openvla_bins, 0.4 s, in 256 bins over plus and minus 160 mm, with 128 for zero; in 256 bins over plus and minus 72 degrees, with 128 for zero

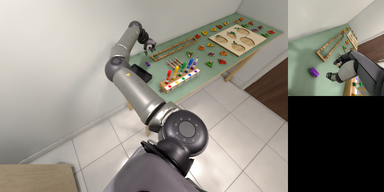R 36 -288 727, 3 55 83, 84 -47 28, 19, tips 13 17 105, 13 61 106, 5 36 63, -8 34 55. Base. Head -48 58. Camera 580, 0 -52 -85

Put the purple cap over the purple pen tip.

125 141 152 128 129 129 60 128 128 128 128 128 128 128 128 128 128 128 128 128 128 128 128 128
